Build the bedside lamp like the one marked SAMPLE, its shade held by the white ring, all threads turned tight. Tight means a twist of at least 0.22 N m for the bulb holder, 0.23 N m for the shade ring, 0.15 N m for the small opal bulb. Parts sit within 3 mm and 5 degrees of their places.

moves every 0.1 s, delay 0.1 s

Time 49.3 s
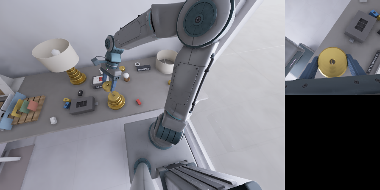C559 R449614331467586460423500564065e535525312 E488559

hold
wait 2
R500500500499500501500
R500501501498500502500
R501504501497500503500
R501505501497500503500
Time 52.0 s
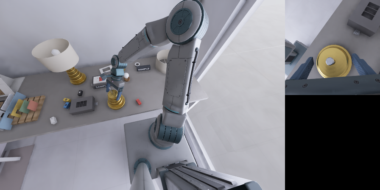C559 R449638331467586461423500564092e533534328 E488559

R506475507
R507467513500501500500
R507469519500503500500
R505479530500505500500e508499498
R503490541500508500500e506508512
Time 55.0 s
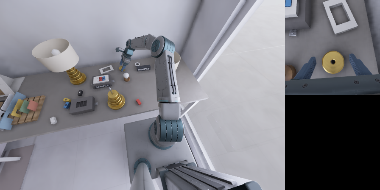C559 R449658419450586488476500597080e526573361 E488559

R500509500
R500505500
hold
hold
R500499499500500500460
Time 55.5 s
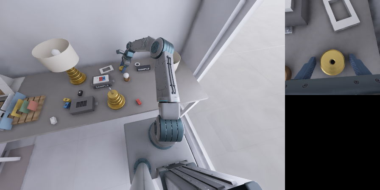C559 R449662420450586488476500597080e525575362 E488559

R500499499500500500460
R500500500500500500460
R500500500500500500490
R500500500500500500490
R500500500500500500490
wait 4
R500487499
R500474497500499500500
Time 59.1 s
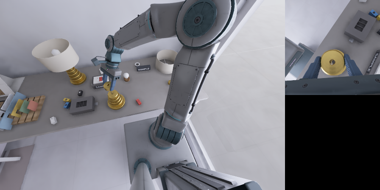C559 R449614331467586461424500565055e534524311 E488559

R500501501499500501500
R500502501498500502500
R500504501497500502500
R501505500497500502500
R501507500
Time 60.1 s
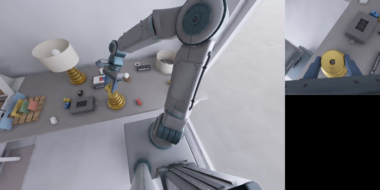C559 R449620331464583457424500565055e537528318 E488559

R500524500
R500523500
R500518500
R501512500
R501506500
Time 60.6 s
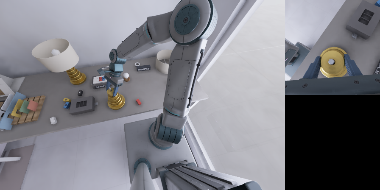C559 R449631331467586460424500564055e533530323 E488559

R500502500500500500525
hold
hold
hold
hold
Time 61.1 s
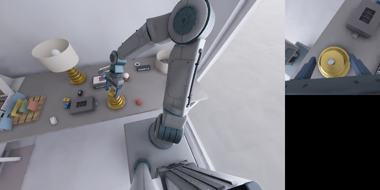C559 R449632331467586461424500564080e533531323 E488559

hold
R503486504
R507473507e508491484
R513468510e511489479
R520472513500501500500e512490478
R532481517500504500500e515491477
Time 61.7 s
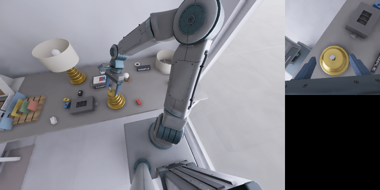C559 R452624334467586461424500565080e536528318 E488559

R544491520500506500500e518492479
R554502522500507500500e519495483
R558509523500507500500e520498487
R560512523500507500500e521501492
R561513523499508499488e522503495
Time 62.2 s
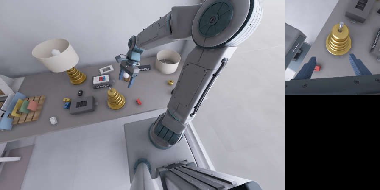C559 R477621345462586465431499573080e547524307 E488559

R561513523500508499500e522504498
R561512523500508500500e524506500
R561511524500507500500e525508502
R561511524500507500500e526510504
R560511524500508499500e526511505
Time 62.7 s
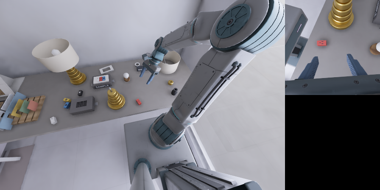C559 R506626357458585470441499581068e557527307 E488559

R561510524500508499500e527513505
R561509524500508499500e527515506
R561509524500508500500
R561510524500508500500
R559513523500507499500
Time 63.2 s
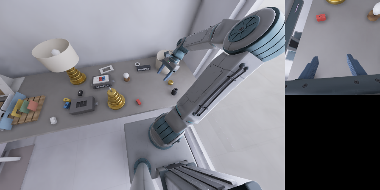C559 R537631369454585476453500588068e571534310 E488559

R550518520500506499500e525522511
R538523516500505499500e524522511
R523525510500503500500
R510523505501502500500
R502514501
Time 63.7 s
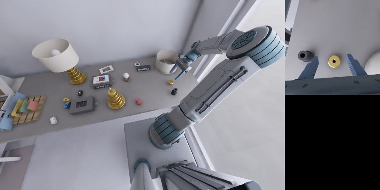C559 R560641379452585480462500593068e583545316 E488559

R500505500
hold
hold
hold
R499510500
R497520500
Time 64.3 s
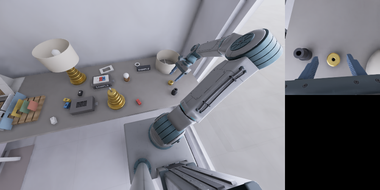C559 R560645379452586481463499593068e585547317 E488559

R496528499
R496529499
R497527499
R498522500
R499515500
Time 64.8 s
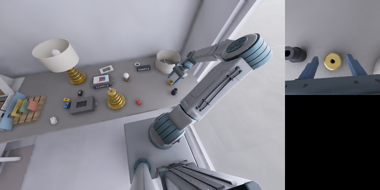C559 R559658379452586481463500593068e587552321 E488559

R500510500e504507503
Re503505501
hold
hold
R500500499500500500460
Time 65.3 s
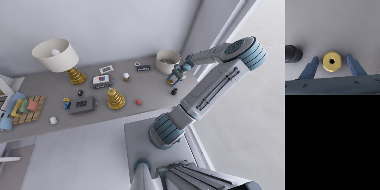C559 R559662379452586481463500593068e589555323 E488559

R500500499500500500460
R500500500500500500460
R500500500500500500490
R500500500500500500490
R500500500500500500490
hold
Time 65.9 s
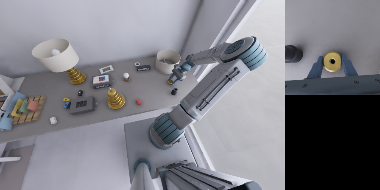C559 R559662379452586481463500593043e589555323 E488559

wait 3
R499487500
R497475499500499500500
R489466495500498500500
R479465490500497500500
R465467485500496500500e480474485
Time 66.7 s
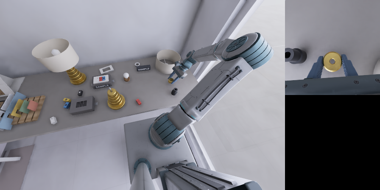C559 R556652378452586480461499592043e583547318 E488559

R454470480499494500500e477474486
R447474478499493500500e474475488
R445477477500493500500e472476489
R444478477500493500500e471479489
R445478476500493501500
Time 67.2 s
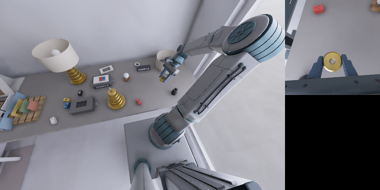C559 R531638367456586476452500587043e570534312 E488559

R445478477500493501500
R445477477500493501500
R445477477499493500500e472485489
R445477477499493500500e473487489
R446476477500493501500e473489489
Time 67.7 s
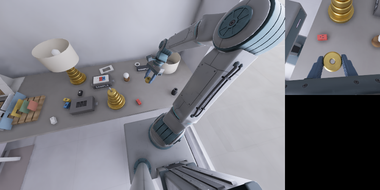C559 R506628356459586470442500581043e557527307 E488559

R446476477500493501500e474490489
R446476477500493500500e475492491
R446476478500493500500e477494493
R446475478500493501500e480496496
R446475478500493501500e483498500
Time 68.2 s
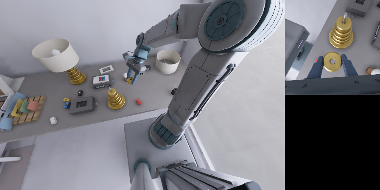C559 R478616344463586465432500573043e544522301 E488559

R449479479500493501500
R453486480500494500500
R463498484499496500500
R474508490500497501500
R486516495
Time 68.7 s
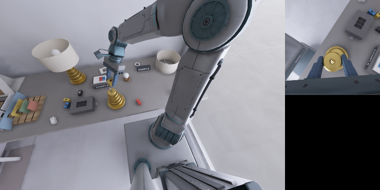C559 R453608333467586461424500565043e536522305 E488559

R494518498
R499513499500500500500
hold
hold
hold
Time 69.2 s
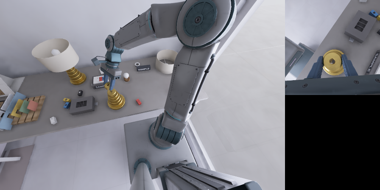C559 R449614331467586461423500564043e535524311 E488559

hold
hold
R500500501
hold
hold
hold
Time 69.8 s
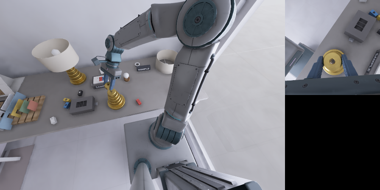C559 R449614331467586461423500564043e535524311 E488559

R500501500499500501500
R500503501498500502500
R501504501497500502500
R501505501497500502500
R501507501
R501509501499500501500
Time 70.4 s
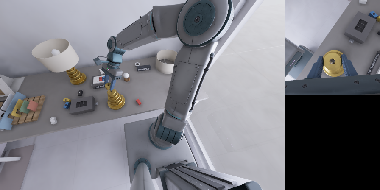C559 R449615332464583458423500564043e536526314 E488559

R502510501e503505509
R502511501501500499500e501504509
R501514501503500497500e496502505
R500516500504500496500
R500514500503500497500
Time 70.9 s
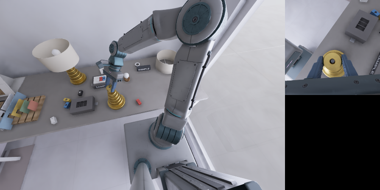C559 R449622332465584459423500564043e536528319 E488559

R500510500502500499500
hold
R500502500500500500525
hold
R500501500
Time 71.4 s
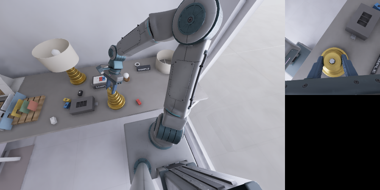C559 R449625332467586461423500564051e535528320 E488559

hold
hold
hold
R503487503
R506475506
R512468508501499500500
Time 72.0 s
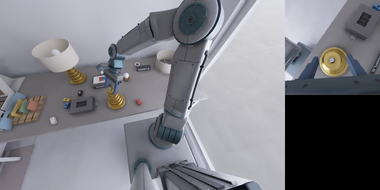C559 R450622332467586461423500564068e535528318 E488559

R519471509501497499500
R531480510503495498500
R542491509504492497500e509492478
R554503509505489496500e510493478
R561510509506487495500e507494477
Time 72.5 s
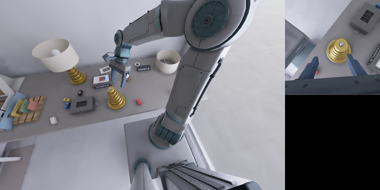C559 R465612337473589462418499557068e538523306 E488559

R565514508507486495500e503493475
R565515508508485495500e500493475
R565515509509486495500e496493475
R565514510509486496500e492494476
R565513509508486497500
